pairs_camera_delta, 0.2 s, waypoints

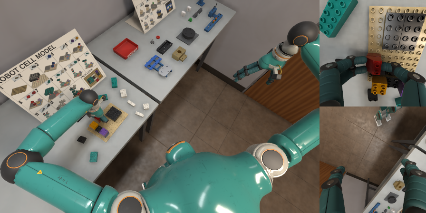R 398 -116 703, -12 43 90, -99 -13 -7, 126, tips 0 -75 146, 12 74 147, -12 74 147. L -327 57 875, -18 39 91, 83 55 -7, 25, tips 0 23 129, 12 -19 131, -12 -20 131. Base. Camera 875, 12 -43 -89

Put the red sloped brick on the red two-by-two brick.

R: position x=-1 y=-1 z=+0 | L: position x=-1 y=+4 z=+8 rotation rx=-0.2 ry=+0.1 rz=+0.0 grip=-15 thumb thumb_x=+0 thumb_y=-19 thumb_z=-10 index index_x=+0 index_y=+18 index_z=-10 middle middle_x=+0 middle_y=+18 middle_z=-10 | base forward=+0 left=+0 turn_left=+0.0
